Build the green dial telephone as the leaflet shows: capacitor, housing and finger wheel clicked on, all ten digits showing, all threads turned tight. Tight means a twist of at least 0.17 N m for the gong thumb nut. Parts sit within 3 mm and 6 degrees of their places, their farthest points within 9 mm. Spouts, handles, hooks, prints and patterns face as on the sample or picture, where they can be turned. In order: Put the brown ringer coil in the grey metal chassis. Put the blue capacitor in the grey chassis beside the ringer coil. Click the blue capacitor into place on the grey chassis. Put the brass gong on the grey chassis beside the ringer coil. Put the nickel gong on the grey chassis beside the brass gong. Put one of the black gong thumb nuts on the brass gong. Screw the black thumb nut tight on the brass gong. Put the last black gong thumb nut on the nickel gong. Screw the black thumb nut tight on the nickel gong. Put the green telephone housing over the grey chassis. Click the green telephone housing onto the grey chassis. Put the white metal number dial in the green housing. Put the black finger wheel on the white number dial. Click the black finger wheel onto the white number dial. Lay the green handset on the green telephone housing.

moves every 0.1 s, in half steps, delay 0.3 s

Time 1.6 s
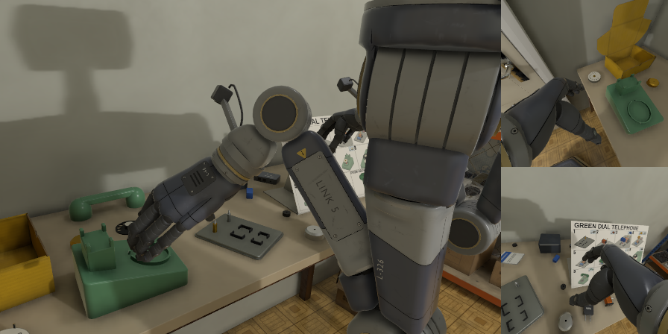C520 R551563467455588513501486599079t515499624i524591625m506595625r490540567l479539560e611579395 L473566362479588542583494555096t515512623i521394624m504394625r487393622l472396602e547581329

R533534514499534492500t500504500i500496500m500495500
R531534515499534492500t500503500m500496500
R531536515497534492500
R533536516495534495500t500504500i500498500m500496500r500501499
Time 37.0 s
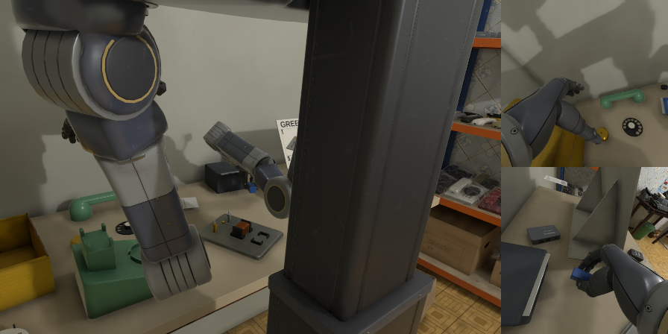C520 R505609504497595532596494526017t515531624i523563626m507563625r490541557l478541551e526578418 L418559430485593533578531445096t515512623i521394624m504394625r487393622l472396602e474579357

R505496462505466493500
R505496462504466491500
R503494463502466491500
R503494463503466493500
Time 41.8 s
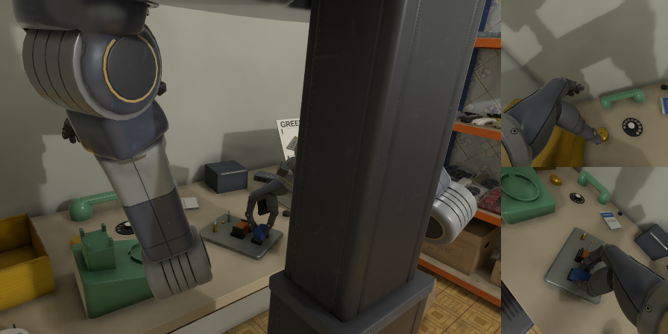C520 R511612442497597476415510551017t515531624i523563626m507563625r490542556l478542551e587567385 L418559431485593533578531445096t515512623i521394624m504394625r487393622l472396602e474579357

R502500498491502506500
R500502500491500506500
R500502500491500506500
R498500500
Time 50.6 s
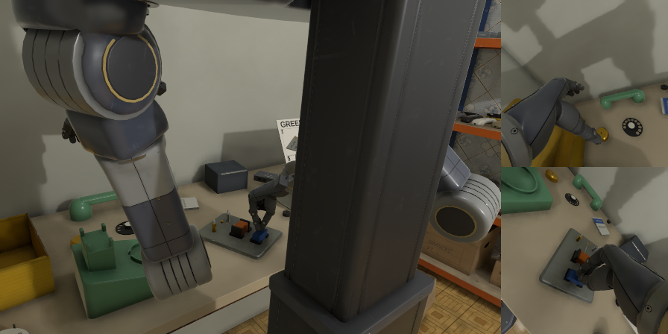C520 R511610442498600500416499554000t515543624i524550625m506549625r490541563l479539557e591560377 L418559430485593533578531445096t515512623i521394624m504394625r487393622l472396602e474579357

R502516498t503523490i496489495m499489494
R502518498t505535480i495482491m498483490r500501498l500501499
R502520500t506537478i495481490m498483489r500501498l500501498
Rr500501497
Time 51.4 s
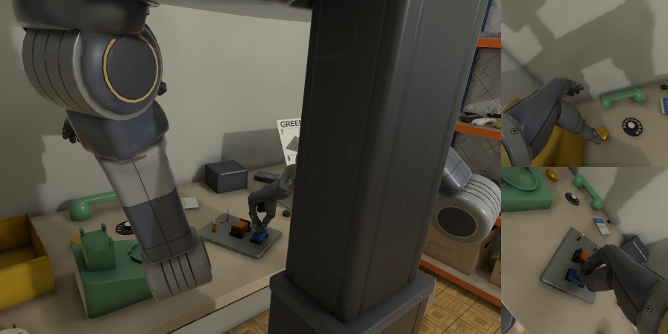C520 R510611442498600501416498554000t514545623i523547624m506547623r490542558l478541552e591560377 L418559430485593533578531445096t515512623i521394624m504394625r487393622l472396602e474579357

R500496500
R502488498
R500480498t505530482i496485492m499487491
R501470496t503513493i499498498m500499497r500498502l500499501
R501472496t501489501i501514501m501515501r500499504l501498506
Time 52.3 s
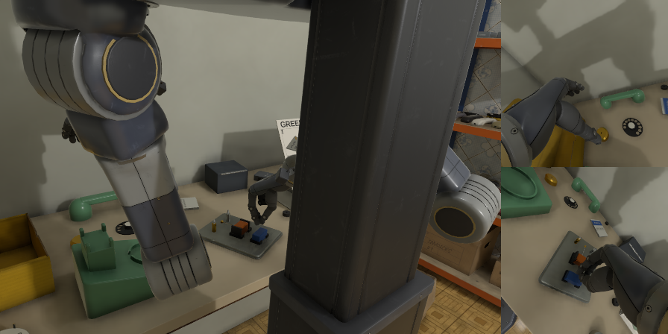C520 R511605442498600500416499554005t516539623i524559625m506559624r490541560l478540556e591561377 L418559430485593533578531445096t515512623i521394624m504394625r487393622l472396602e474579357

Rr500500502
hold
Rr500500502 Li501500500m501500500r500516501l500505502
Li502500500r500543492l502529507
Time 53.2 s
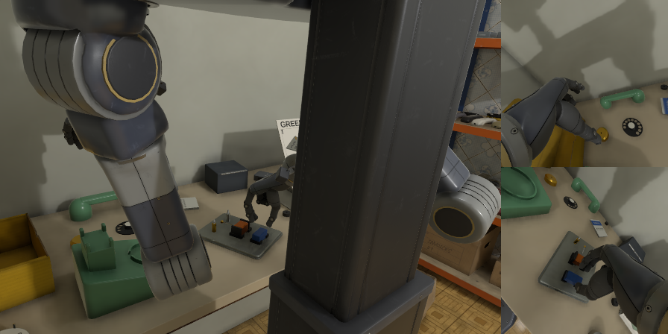C520 R511605442498600500416499554030t515524624i524569625m507570625r490541566l478539560e591561377 L418559431485593533578531445096t515512623i523395624m505394625r488449603l475440605e474579357

R500498498 L500500498t500498501i500504501m500502500r500499496l501500494
R500484498 L495512497500502500500t500490501i500514501m500511500
R502466500502500500500 L487530498498506502500t500489501i500514501m500512500
R510462510509504504500 L479554498497512505500t500486501i500511500m500512500
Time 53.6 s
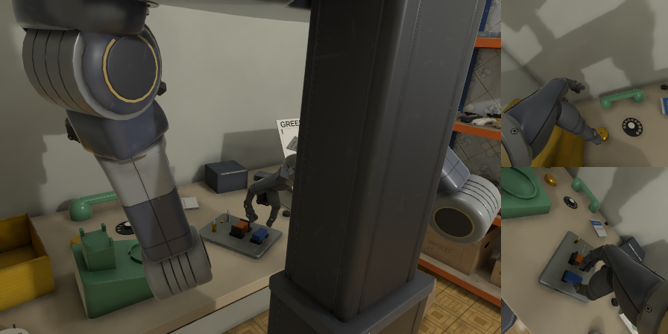C520 R511605442498600500416499554030t515524624i524569625m507570625r490541566l478539560e591561377 L418559430485593533578531445096t515512623i524395624m506394625r490460569l478461562e474579357

R520468523518508507500 L471572497493516505500t500495500i500503500m500505500
R530478531522510510500 L467582498491516504500t500495500i500502500m500505500
R534488539525510512500 L467586500486518501500t500492500i500504500m500504500r500500499
R541494547526512509500 L467582500481520495500t500498500i500501500m500502500
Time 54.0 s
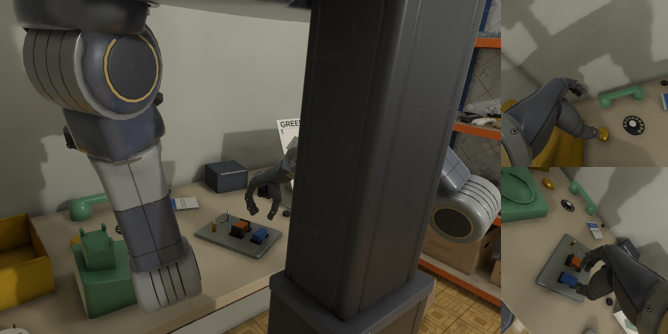C520 R512599444496600505417494555030t515524624i524569625m507570625r490541566l478539560e592558374 L414568431485594531573532439076t515499625i524410626m506407625r490460566l479461560e467582346

R545494557526516507500 L470574501478518492500m500501500
R545492559519516505500 L472566503476516490500t500502500
R543492557514516501500 L474562503474514491500
R533494547510512500500 L480564504476512492500e510488555
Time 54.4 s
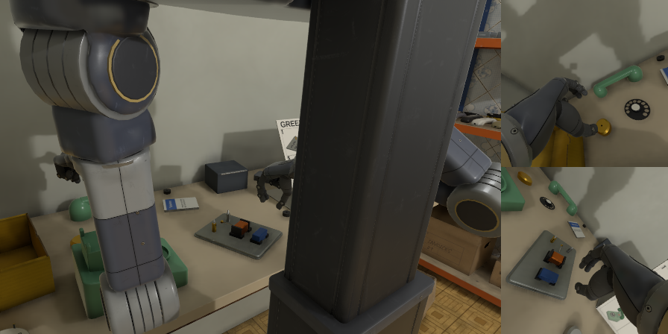C520 R520596455490597524423477560030t515524624i524569625m507570625r490541566l478539560e595551368 L407587430491597521564522426067t515494625i524412626m506411625r490460566l479461560e466582346

R524496530506508501500 L484570501482510493500e505492536
R513496514 L489562498489506496500
R504498501502502500500 L495544497
L502524498
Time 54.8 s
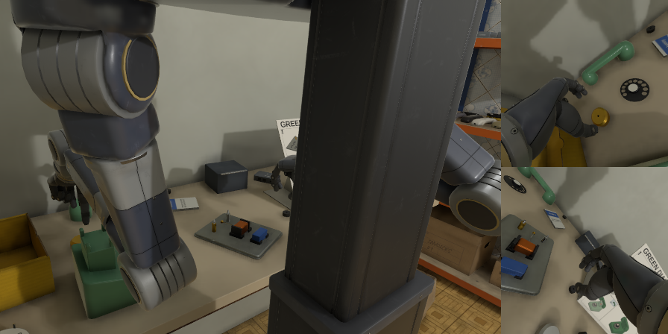C520 R528595466492594533430471565030t515524624i524569625m507570625r490541566l478539560e595552369 L403600431498600505557505418069t515495625i524411626m506411625r490460566l479461560e468580356

L502508498
hold
hold
hold
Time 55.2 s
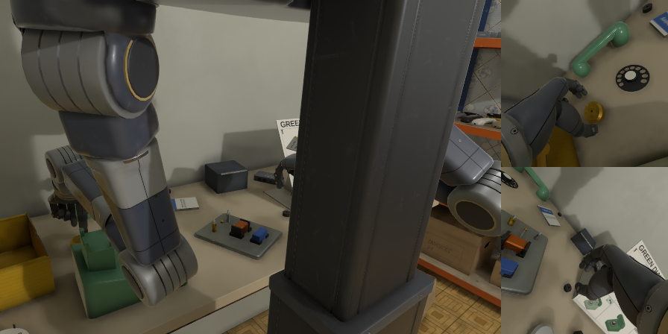C520 R530594468492593535431469566030t515524624i524569625m507570625r490541566l478539560e595552369 L401611430500600500555499417069t515495625i524411626m506411625r490460566l479461560e467580356

hold
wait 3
L499510496
R499500496 L499520494500502500500t500495500i500502500m500503500l500500499
L499524496t500497500l499500500
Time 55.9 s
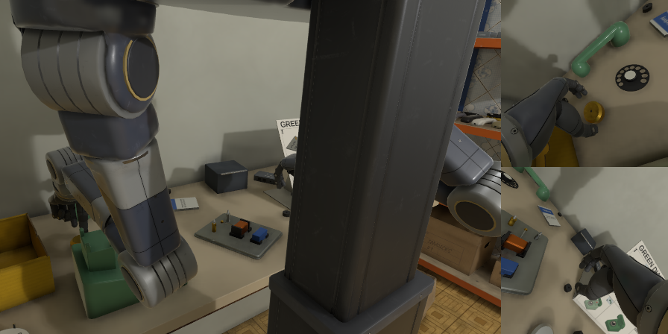C520 R529594468492593535431469566030t515524624i524569625m507570625r490541566l478539560e595552369 L401611431500600500555500417069t515495625i524411626m506411625r490460566l479461560e467580356

L499524496t500495500l500499500
L502520498t500489500i500506500m500506500r500500498l500499498
L502516500t500498500i500501500m500502500r499500500l501500500
Lt500503500m500499500r500500501
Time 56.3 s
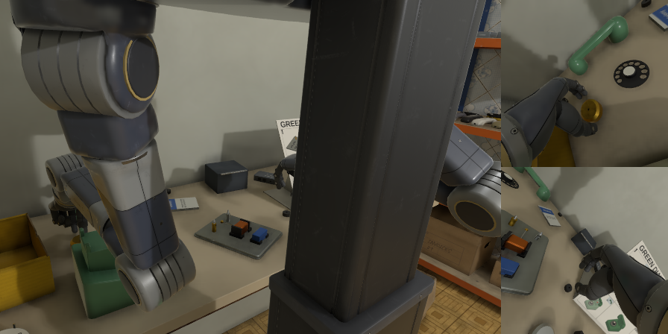C520 R529594468492593535431469566030t515524624i524569625m507570625r490541566l478539560e594552369 L401616430500600500555500416064t515492625i524413626m506413625r490460566l478461559e467581354

L500502498l500500501
Lm500498500r500500501l500500501
Lt500491500i500508500m500510500
Lt500488500i500511500m500512500
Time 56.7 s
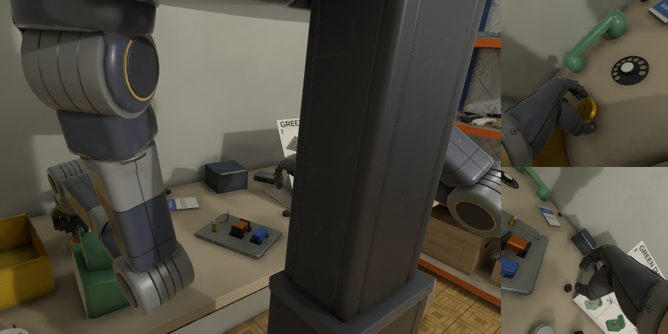C520 R529594468492593535431469566030t515524624i524569625m507570625r490541566l478539560e594552369 L401618430500600500555500416060t515490625i524415626m506415625r490460566l479461559e467581353

Li500511500m500512500
Lt500499500i500500499m500501500
Lt500492499i499501500m500502499r500500498l500500498
Lt501485497i499504499m500505498r500500497
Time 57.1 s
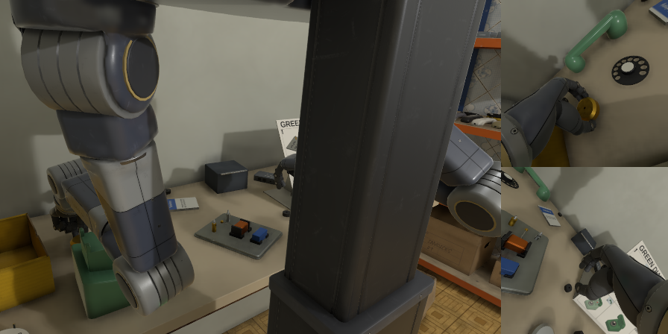C520 R529594468492593535431469566030t515524624i524569625m507570625r490541566l478539560e594552369 L401618430500600500555500416048t515485625i524423626m506422626r490460566l479461560e467581353

Lt501483497i499507499m500507498l501500497
Lt501482497i499510499m500511498r500500497l501499497
Lm500511497r500500497
Ll501500498
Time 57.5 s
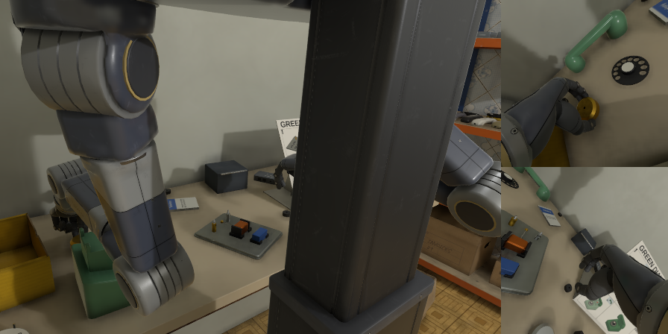C520 R529594468492593535431469566030t515524624i524569625m507570625r490541566l478539560e594552369 L401618430500600500555500416047t516483624i524422626m506422625r490460564l479461558e467581353

Lr500500497l500500498
L502486498502500500500
L506462499m500510498r500499497l500500498
R502498498 L529454505507504503500
L565460510517508505500r500499498l500499498
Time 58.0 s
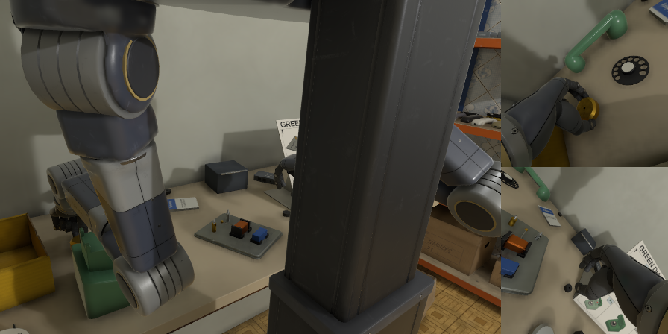C520 R529594468492593535431469566030t515524624i524569625m507570625r490541566l478539560e594552369 L401618430500600500555500416046t516483625i523423626m506423625r490460560l479460554e467581353

L590472514523510506500
L601478516525510505500
L603482518523512506500t500482497r499499499l500499499
L603484520519512505500
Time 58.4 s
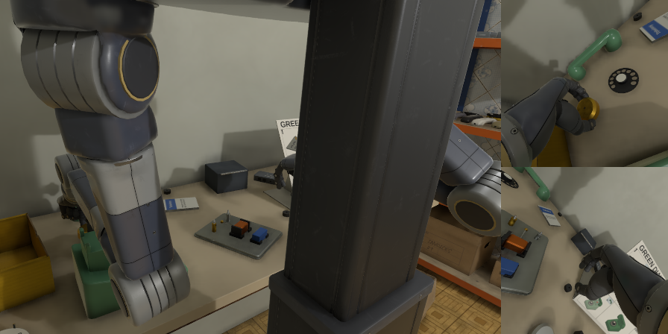C520 R529594468492593535431469566030t515524624i524569625m507570625r490541566l478539560e595552369 L411609432498600509551509415046t516483625i523423626m506423625r490459558l479460552e463582339

L604484522513512502500
L602484522506510501500r500499499
L602484524498510500500
L602482524490512500500
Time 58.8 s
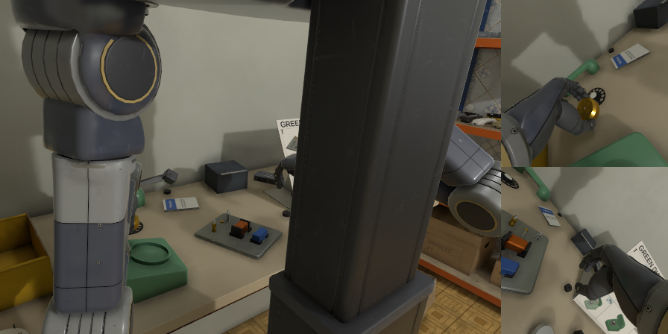C520 R529594468492593535431469566030t515524624i524569625m507570625r490541566l478539560e595552369 L431606437494597524544524413046t515483625i523423626m506423625r490458557l478458551e454581326

L602482524481512497500
L600482526475512496500
L598486527473512499500e574492580
L594494523475512498500e572486570
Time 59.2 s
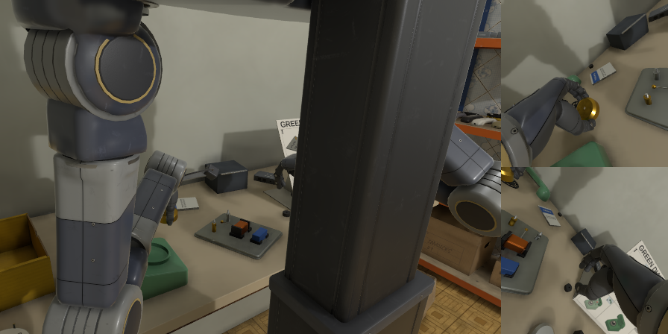C520 R529594468492593535431469566030t515524624i524569625m507570625r490541566l478539560e595552369 L457602443496598521535521409046t515483625i523423626m506423625r490457556l478458551e459582336

L570512516481508497500
L532532508
L508532501
hold
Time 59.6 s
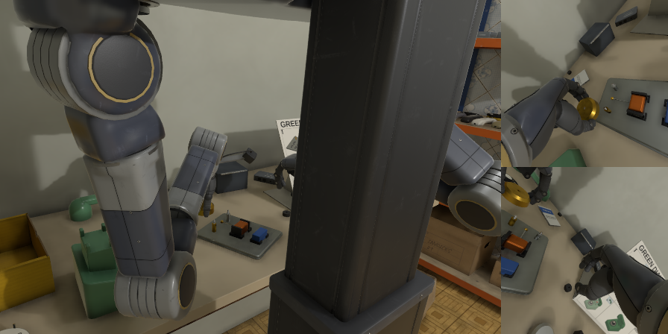C520 R530594468492593535431469566030t515524624i524569625m507570625r490541566l478539560e595552369 L476600448499600504528505404046t515483625i523423626m506423625r490457556l478458551e471581349

L497502496
L500500498500500500500
hold
hold
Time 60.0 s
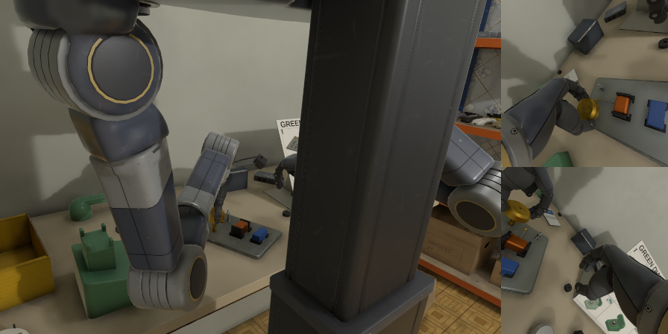C520 R529594468492593535431469566030t515524624i524569625m507570625r490541566l478539560e594552369 L481605449499600501526501404046t515483625i523423626m506423625r490457556l478458551e473580350

hold
hold
hold
L498498498
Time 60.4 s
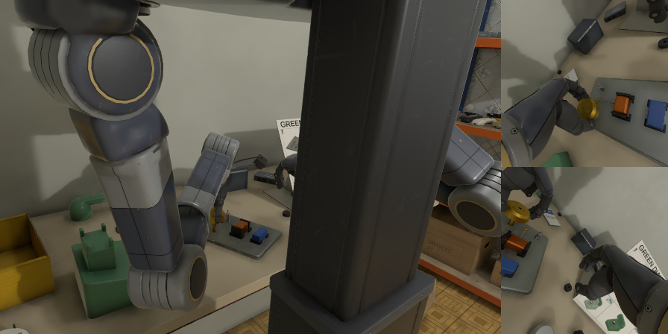C520 R530594468492593535431469566030t515524624i524569625m507570625r490541566l478539560e595552369 L481606449499600501526501404046t515483625i523423626m506423625r490457556l478458551e473580350

hold
L498498498
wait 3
L498502498500500498500
L498506498
L498510498500500498500
L498510498
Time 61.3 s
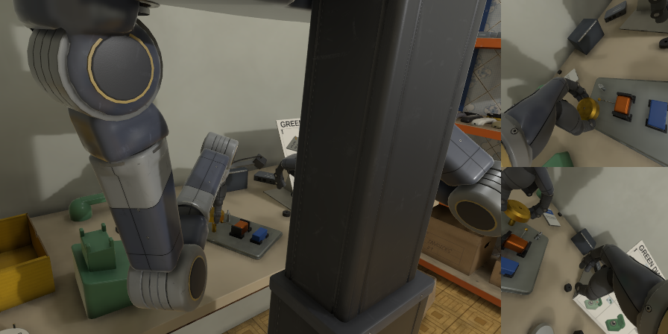C520 R530594468492593535431469566030t515524624i524569625m507570625r490541566l478539560e595552369 L480606449500600500527500404046t515483625i523423626m506423625r490457556l478458551e473580351

L498508498
L500508498
L499510496
L499510496
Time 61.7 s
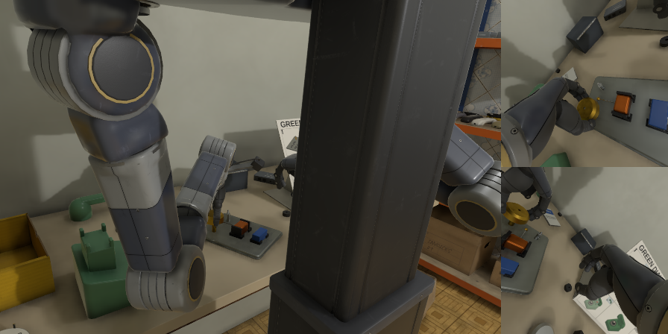C520 R530594468492593535431469566030t515524624i524569625m507570625r490541566l478539560e595552369 L480608449501600500527500404046t515483625i523423626m506423625r490457556l478458551e472580350

L500508498
L500508498
L500508498502500500500
L500508498
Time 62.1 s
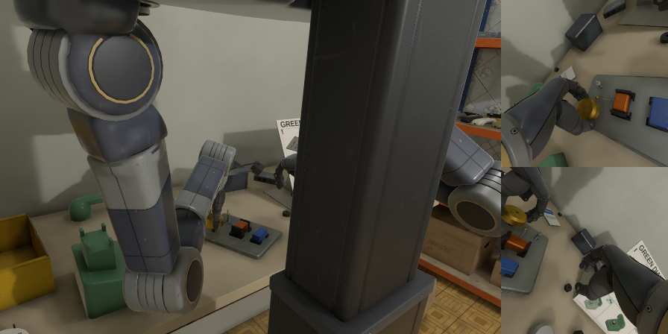C520 R530594468492593535431469566030t515524624i524569625m507570625r490541566l478539560e595552369 L480610449501600500526500404046t515483625i523423626m506423625r490457556l478458551e471581349

L500508498
L500510498
L498510498
L498508498
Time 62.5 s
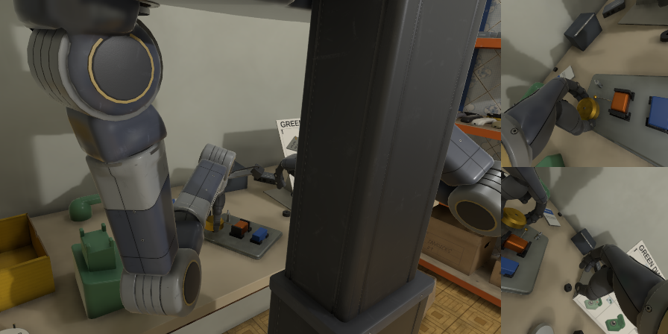C520 R530594468492593535431469566030t515524624i524569625m507570625r490541566l478539560e595552369 L480612449501600501526501404046t515483625i523423626m506423625r490457556l478458551e471581349

hold
hold
hold
L500500498t500491499i500504500m500505499
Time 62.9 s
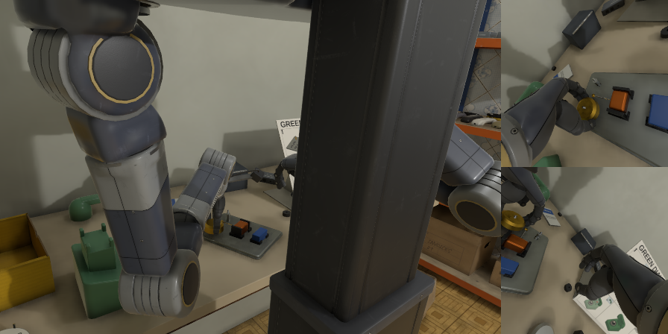C520 R530594468492593535431469566030t515524624i524569625m507570625r490541566l478539560e595552369 L480614449501600501526501404046t515483625i523423626m506423625r490457556l478458551e470581348

Lt499500500i500501500m500501500
Lt500501500i500498500m500498500
Lt500502500i500497500m500497500
Lt500503500i500496500m500496500
Lt500508500i500493500m500493500r500501502l500501501
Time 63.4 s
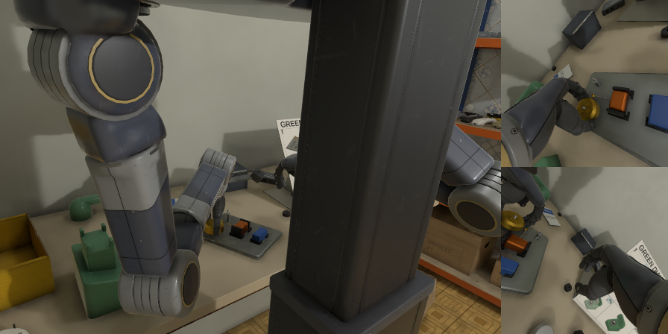C520 R530594468492593535431469566030t515524624i524569625m507570625r490541566l478539560e595552369 L480614449501600501526501404048t515485625i524423626m506422626r490457556l478458551e470581348

Lt500507500m500495500r500503503l500500503
Lt500504500r500502506l500501503
Lr500501504l501502506
Lr500500503
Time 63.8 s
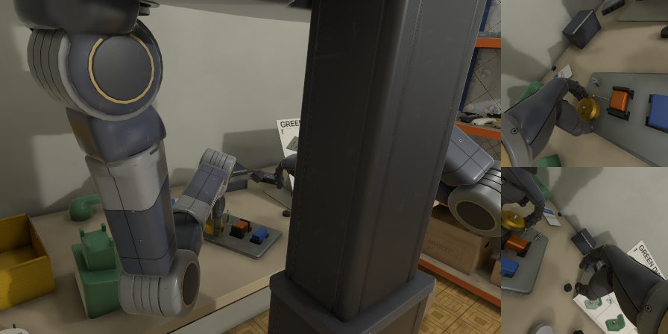C520 R530594468492593535431469566030t515524624i524569625m507570625r490541566l478539560e595552369 L480614449501600501526501404061t515491625i524415626m506415626r490459558l478459552e470581348

L499492496r500500502l500500503
L499482496r500500502l500500502
L500470498r500500502
L498460498r500500502
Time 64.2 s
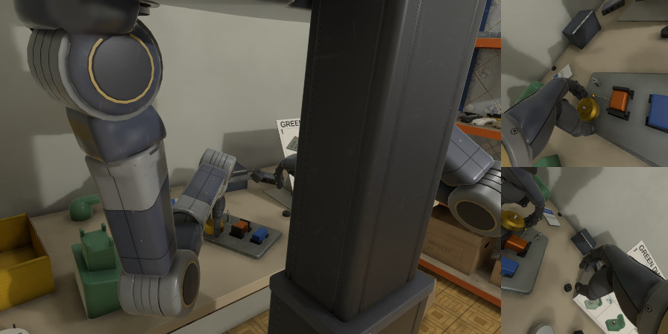C520 R530594468492593535431469566030t515524624i524569625m507570625r490541566l478539560e595552369 L480614449501600501527501404063t515492625i524414626m506415626r490460562l478461558e470581348

L498458498r500500502l501500501
L500464498r500500502
L500476498
L500490498
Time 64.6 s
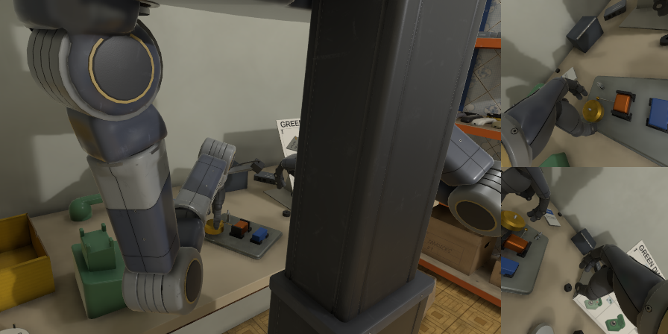C520 R530594468492593535431469566030t515524624i524569625m507570625r490541566l478539560e595552369 L480606449501600501526501404063t515492625i524414626m506415626r490460565l478461559e472581350

hold
hold
R497480496t500496500i500505500m500504500 L495474497
R497466494498500498500t500487500i500513500m500513500 L489450496504500499500
